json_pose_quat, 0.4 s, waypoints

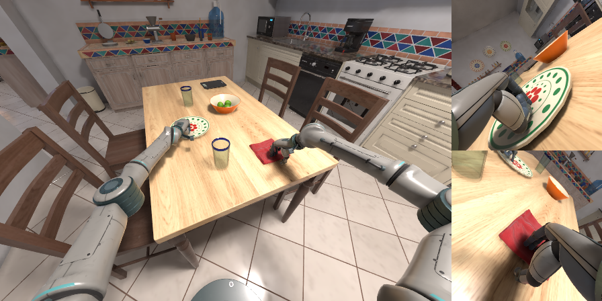R 619 -266 17, -4 -2 -100, 89 45 -5, 50, tips 15 15 122, 21 80 123, 4 81 123, -13 80 120, -28 82 106. L 865 187 13, 52 -7 -85, -84 10 -53, 0, tips 22 -45 80, 17 -53 120, 6 -37 88, -9 -32 78, -20 -32 71. Camera 131 -3 538, 73 -3 -69, -4 -100 0
{"right": {"position": [0.619, -0.266, 0.017], "rotation": [0.014, -0.524, -0.852, 0.019], "gripper": 0.050, "thumb": [0.015, 0.015, 0.122], "index": [0.021, 0.080, 0.123], "middle": [0.004, 0.081, 0.123], "ring": [-0.013, 0.080, 0.120], "little": [-0.028, 0.082, 0.106]}, "left": {"position": [0.865, 0.187, 0.013], "rotation": [0.179, -0.637, 0.721, -0.206], "gripper": 0.000, "thumb": [0.022, -0.045, 0.080], "index": [0.017, -0.053, 0.120], "middle": [0.006, -0.037, 0.088], "ring": [-0.009, -0.032, 0.078], "little": [-0.020, -0.032, 0.071]}}

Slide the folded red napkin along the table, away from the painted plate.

{"right": {"position": [0.579, -0.265, 0.017], "rotation": [0.016, -0.522, -0.853, 0.018], "index": [0.020, 0.080, 0.122], "middle": [0.004, 0.080, 0.123], "ring": [-0.013, 0.081, 0.120]}, "left": {"position": [0.855, 0.187, 0.009], "rotation": [0.177, -0.636, 0.723, -0.202], "thumb": [0.021, -0.045, 0.080], "index": [0.018, -0.048, 0.119], "middle": [0.007, -0.036, 0.087]}}
